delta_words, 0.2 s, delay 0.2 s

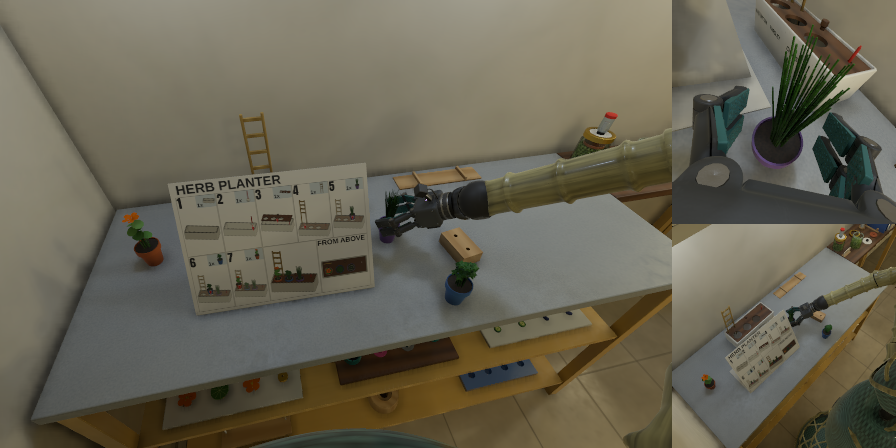R 140 583 646, -77 53 36, 42 0 91, 84. Base. Head -12 43. Camera 666, 0 69 73, 100 0 0

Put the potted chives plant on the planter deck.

R right 0 tipaway 0 close 35 B500500500
